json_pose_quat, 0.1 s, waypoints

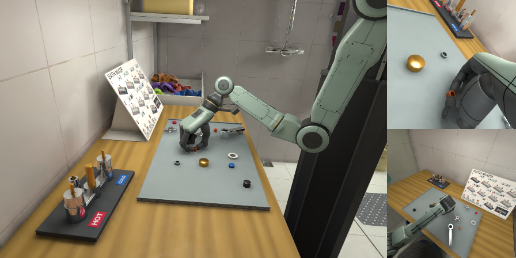R 310 -389 9, 0 0 -100, 94 -34 0, 3, tips 22 38 128, 24 68 131, 8 52 89, -13 48 79. Base. Camera 896 143 456, -67 -62 -41, -69 72 5
{"arm": {"position": [0.310, -0.389, 0.009], "rotation": [0.001, -0.817, -0.576, 0.000], "gripper": 0.003, "thumb": [0.022, 0.038, 0.128], "index": [0.024, 0.068, 0.131], "middle": [0.008, 0.052, 0.089], "ring": [-0.013, 0.048, 0.079]}, "base": [0.000, 0.000, 0.000]}

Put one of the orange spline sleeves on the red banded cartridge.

{"arm": {"position": [0.360, -0.384, 0.023], "gripper": 0.001, "thumb": [0.023, 0.045, 0.126], "index": [0.026, 0.062, 0.128], "middle": [0.008, 0.052, 0.082], "ring": [-0.013, 0.048, 0.073]}}
